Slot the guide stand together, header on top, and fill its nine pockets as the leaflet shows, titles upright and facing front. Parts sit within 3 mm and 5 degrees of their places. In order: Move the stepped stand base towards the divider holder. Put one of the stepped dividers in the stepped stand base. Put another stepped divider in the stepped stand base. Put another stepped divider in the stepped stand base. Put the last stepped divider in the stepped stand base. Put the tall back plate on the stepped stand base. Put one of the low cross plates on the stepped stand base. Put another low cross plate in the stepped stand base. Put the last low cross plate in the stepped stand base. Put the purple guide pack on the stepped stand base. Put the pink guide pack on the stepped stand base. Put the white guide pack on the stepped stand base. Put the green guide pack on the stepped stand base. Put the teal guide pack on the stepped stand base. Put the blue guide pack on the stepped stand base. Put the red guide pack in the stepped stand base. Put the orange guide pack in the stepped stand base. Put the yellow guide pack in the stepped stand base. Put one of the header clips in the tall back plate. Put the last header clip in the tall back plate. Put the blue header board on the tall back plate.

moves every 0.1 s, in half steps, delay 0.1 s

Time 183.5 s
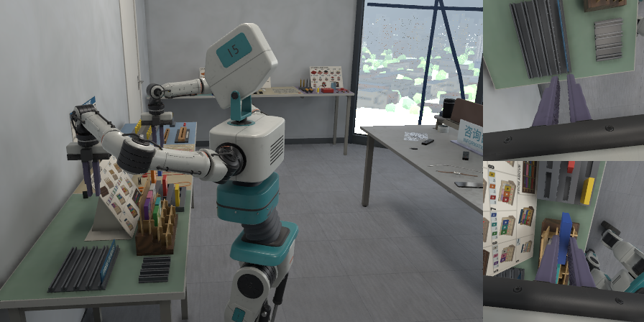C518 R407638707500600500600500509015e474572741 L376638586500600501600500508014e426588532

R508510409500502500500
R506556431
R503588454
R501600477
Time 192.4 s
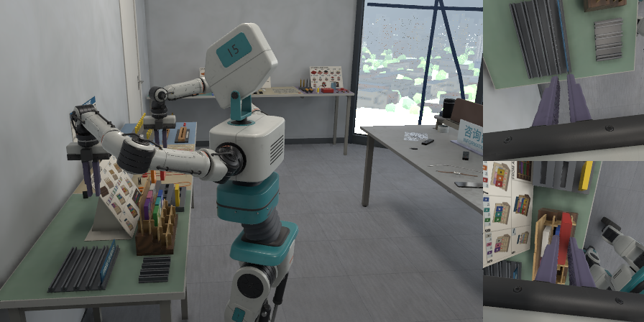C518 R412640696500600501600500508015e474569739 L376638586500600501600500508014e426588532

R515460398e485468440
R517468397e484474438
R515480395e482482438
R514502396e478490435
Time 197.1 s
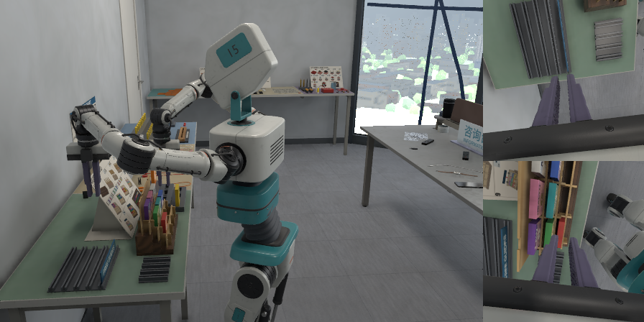C518 R422652652500600499600500508019e463566713 L376639586500600501600500508014e426588532

R519460599
R520472603e552494576
R517482607e554500572
R518490609e556508571
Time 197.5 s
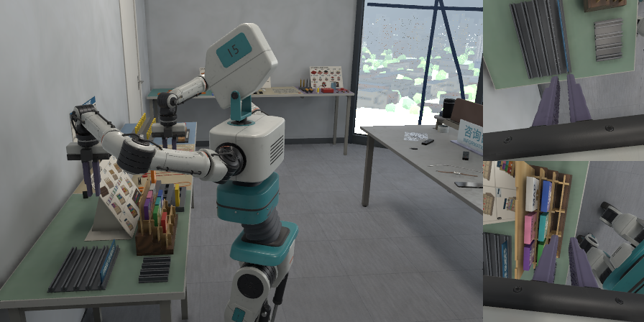C518 R426642673500600499600500508019e474563731 L376638586500600501600500508014e426588532

R518496609e556516568
R518496609e557520563
R518496609e557522558
R520498607e558524553
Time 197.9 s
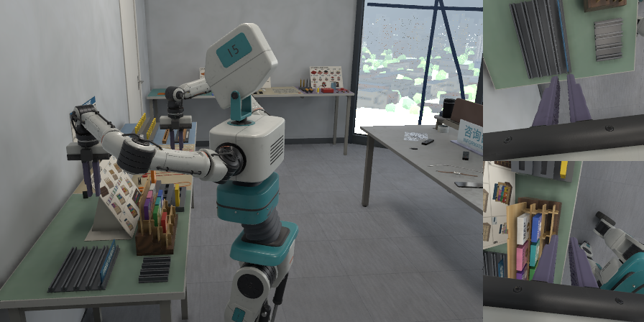C518 R429640697500600499600500508019e487566747 L376639586500600501600500508014e426588532

R518498609e557526548
R518496609e555528542
R518496609e554528536
R517496607
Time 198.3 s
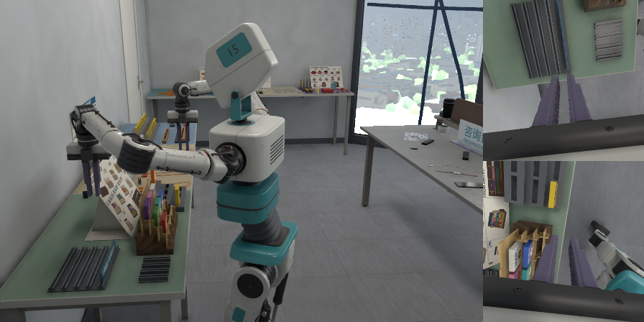C518 R433640721500600499600500508019e500572758 L376638586500600501600500508014e426588532

R517496607
R518496609
R517498600e535520515
R513498583
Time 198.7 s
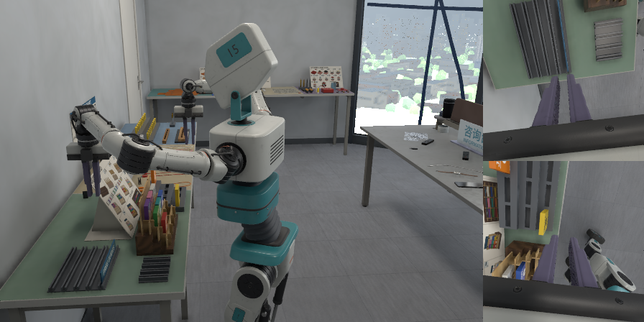C518 R437639745500600499600500508019e510580765 L376639586500600501600500508014e426588532

R509496559
R505498535
R502500518
R500500507
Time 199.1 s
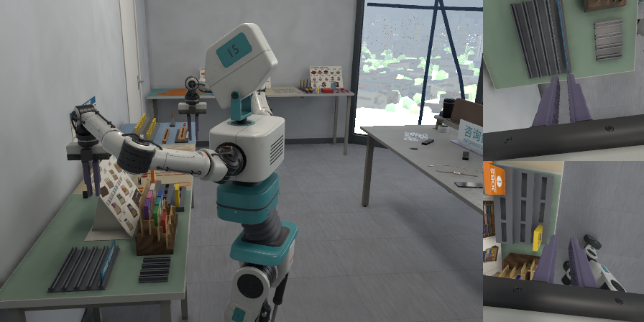C518 R440638759500600499600500508019e514582767 L376638586500600501600500508014e426588532

hold
hold
hold
B500500495
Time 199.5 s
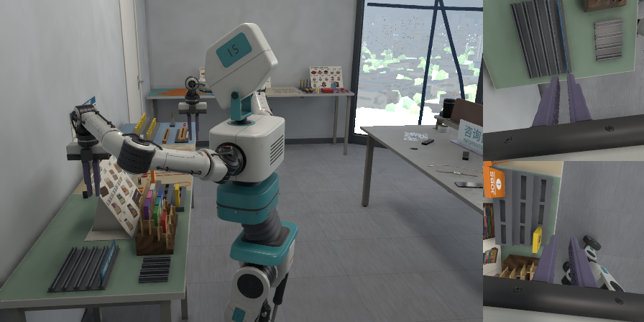C518 R440638760500600500600500508019e514582767 L376638586500600501600500508014e426588532

B500500487
B500500478
R501500502 B500500469
L499500503 B500500461
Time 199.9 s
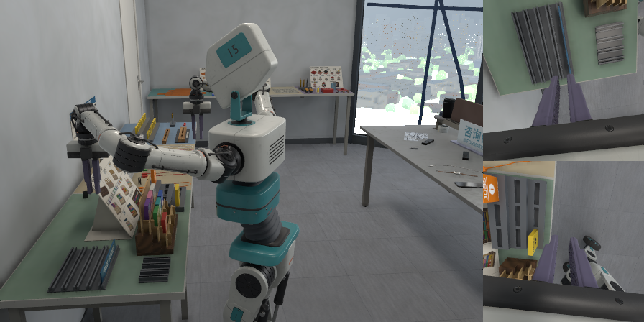C518 R446638763500600500600500503019e518582766 L373639593500600501600500503014e422588536

B500500453
R503500501 B500500445
B500500439
L501500502 B500500434
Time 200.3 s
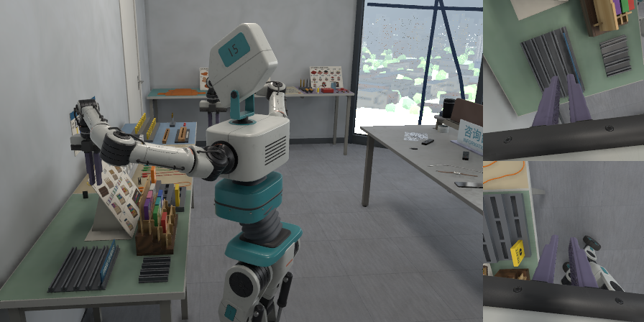C518 R467638772500600500599500488019e537582764 L369639615500600501599500488014e409588550

B500500429
B500500425
R501500502 B500500422
B500500421
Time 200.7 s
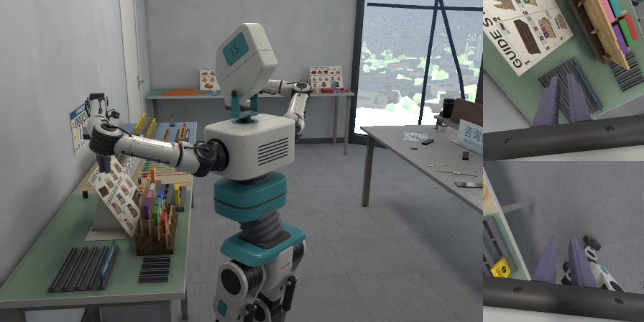C518 R499638779500600500594500466019e565582756 L368639648500600501594500466014e393588574

B500500420
B500500420
B500500422
B500500425
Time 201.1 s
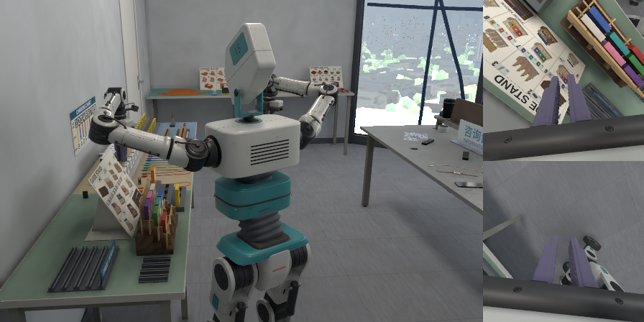C518 R535638779500600500583500444019e593583740 L376639683501600501583500444014e382588606

B500500428
B500500432
B500500437
B500500444
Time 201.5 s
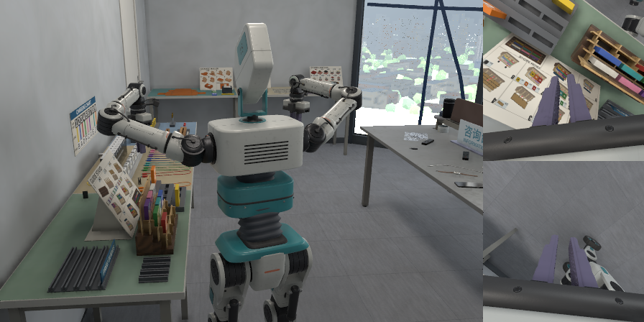C518 R565638770500600500569500427019e615583719 L390639712501600501569500427014e379588635

B500500451
R497500499 B500500459
B500500467
L497500499 B500500476
